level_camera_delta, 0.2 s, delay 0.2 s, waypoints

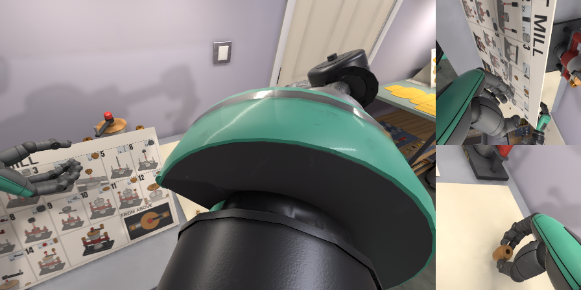R -10 500 625, 0 100 0, -92 0 39, 21, tips 15 26 124, 24 62 125, 6 62 125, -11 42 56, -22 42 51. L -301 281 303, 53 17 83, 4 -98 18, 30, tips 15 -24 124, 21 -69 126, 4 -69 125, -12 -70 122, -28 -72 109. Base. Head -73 38. Camera 564, 3 62 78, 100 -4 0

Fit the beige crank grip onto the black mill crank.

R471450488500500500485t501510498i499496498m500497498r500500500l500500500 L500500499500500500501t500500500i500501500m500500500l500500500 B500500499 E504501
